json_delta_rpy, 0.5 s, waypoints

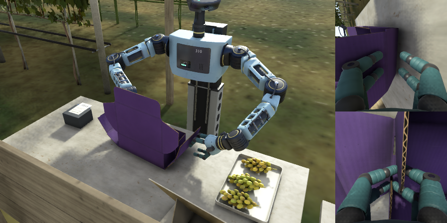R 487 -175 41, 9 0 -100, 3 100 0, 0, tips 18 6 123, 19 19 129, -19 6 125, -19 -7 124. L 492 199 88, -8 -82 -56, 5 56 -83, 30, tips 18 23 131, 19 -23 131, -19 -23 131, -19 23 132. Base. Camera 1341 543 856, -73 -42 -53, -49 87 -1

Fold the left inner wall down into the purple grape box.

{"right": {"position": {"x": -1.1, "y": 0.3, "z": -5.5}, "rotation": {"roll": -0.2, "pitch": 0.3, "yaw": 0.1}, "thumb": {"thumb_x": 0.3, "thumb_y": 16.0, "thumb_z": -13.4}, "index": {"index_x": 0.0, "index_y": -21.2, "index_z": -8.2}, "middle": {"middle_x": 0.0, "middle_y": -12.7, "middle_z": -7.0}, "ring": {"ring_x": 0.0, "ring_y": 13.7, "ring_z": -7.2}}, "left": {"position": {"x": -6.6, "y": -71.3, "z": 12.9}, "rotation": {"roll": 0.8, "pitch": -0.2, "yaw": 0.0}, "index": {"index_x": 0.0, "index_y": -0.4, "index_z": 0.1}, "middle": {"middle_x": 0.0, "middle_y": 0.2, "middle_z": 0.1}, "ring": {"ring_x": 0.0, "ring_y": -0.1, "ring_z": 0.1}}, "base": {"forward": -0.1, "left": 0.0, "turn_left": 0.0}}
